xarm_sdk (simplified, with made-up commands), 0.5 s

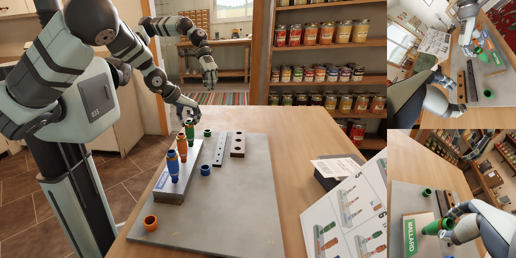R 391 101 136, 1 -1 -100, 82 57 0, 27, tips 13 19 105, 20 58 105, 5 58 105, -8 35 49. L 435 277 218, 0 1 -100, -56 83 0, 39, tips 12 -13 105, 20 -65 106, 5 -65 105, -9 -34 55. Base. Camera 582 -566 460, -23 86 -45, 97 22 -8
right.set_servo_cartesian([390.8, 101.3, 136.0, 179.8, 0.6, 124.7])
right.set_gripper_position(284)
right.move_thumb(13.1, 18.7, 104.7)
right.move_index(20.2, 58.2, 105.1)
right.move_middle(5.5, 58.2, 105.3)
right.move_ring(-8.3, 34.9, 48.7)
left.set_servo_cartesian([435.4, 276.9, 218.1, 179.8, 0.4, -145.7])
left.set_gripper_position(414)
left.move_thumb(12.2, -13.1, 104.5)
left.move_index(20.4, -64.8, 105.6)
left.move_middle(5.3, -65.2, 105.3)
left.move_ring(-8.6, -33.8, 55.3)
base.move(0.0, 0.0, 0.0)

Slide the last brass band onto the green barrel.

right.set_servo_cartesian([390.8, 101.4, 136.2, 179.8, 0.6, 124.7])
right.set_gripper_position(336)
right.move_thumb(12.7, 16.2, 104.8)
right.move_index(20.3, 60.4, 105.3)
right.move_middle(5.5, 61.3, 105.5)
right.move_ring(-8.3, 34.9, 48.6)
left.set_servo_cartesian([435.3, 277.1, 218.0, 179.8, 0.4, -145.7])
left.set_gripper_position(410)
left.move_thumb(12.3, -13.6, 104.5)
left.move_index(20.4, -64.1, 105.6)
left.move_middle(5.3, -64.9, 105.3)
left.move_ring(-8.6, -33.8, 54.8)
base.move(-0.1, 0.0, 0.0)
